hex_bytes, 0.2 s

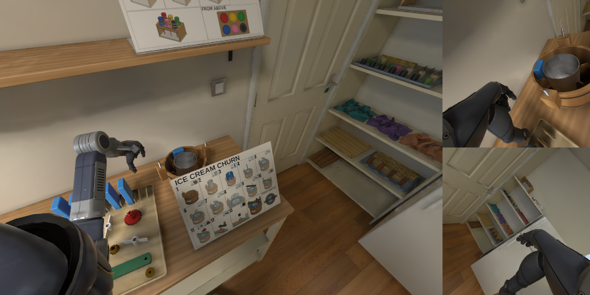R 475 317 120, 39 91 16, 53 -36 77, 96, tips 15 -12 123, 21 106 124, 4 106 125, -13 107 122, -28 104 102. L -340 547 483, 0 100 1, -10 1 -100, 46, tips 15 -5 125, 15 -88 126, 6 -44 74, -10 -41 66, -21 -39 59. Base. Camera 1597, 0 69 72, 100 0 0

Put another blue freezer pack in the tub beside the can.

80080080080080080000080080080080080080080080080080080080080080080070E90A80F7EC7FC62F863800800800800800800800800800800800800800800800800800800
